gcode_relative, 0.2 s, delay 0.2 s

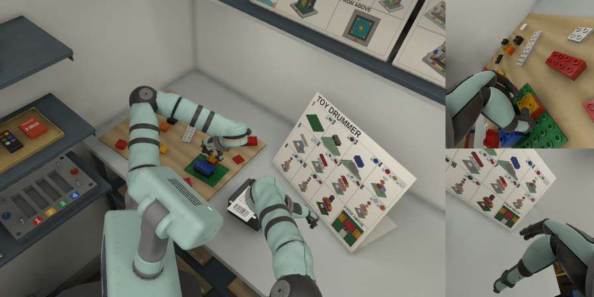R 461 86 186, 0 0 -100, 100 0 0, 81, tips 13 -10 103, 18 89 104, 3 90 105. L 327 494 50, 0 -1 -100, 66 -75 1, 13, tips 14 -21 91, 15 -56 92, 5 -37 62. Base. Camera 134 -476 1140, 16 67 -73, 98 -22 1

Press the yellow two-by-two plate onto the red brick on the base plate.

T2 G91 G1 X-0.7 Y0.3 Z-7.4 A0.0 B0.0 C0.0 S9.9
T2 M100 (thumb) -0.2 0.2 -1.1
T2 M100 (index) -0.5 2.4 -1.0
T2 M100 (middle) 0.0 0.1 -1.2
